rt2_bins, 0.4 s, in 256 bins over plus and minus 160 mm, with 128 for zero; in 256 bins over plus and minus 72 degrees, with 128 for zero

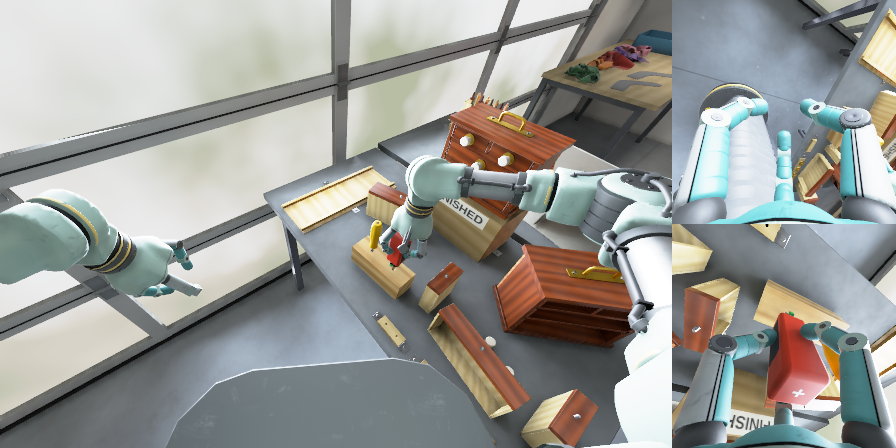R 518 -209 953, 4 4 -100, 85 52 5, 36, tips 0 -18 145, 26 15 146, -26 15 145. L 405 270 1050, 28 -14 -95, 95 -8 29, 43, tips 0 30 147, 26 -15 147, -26 -15 147. Base. Head -4 47. Camera 106 -5 1511, 68 -5 -73, -8 -100 0

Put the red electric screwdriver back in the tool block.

0 128 128 128 128 128 128 218 128 128 128 128 128 128 128 128 128 128 128 128 128 128 128 144 128 140 131 137 123 131 119 123 131 128 128 128 128 128
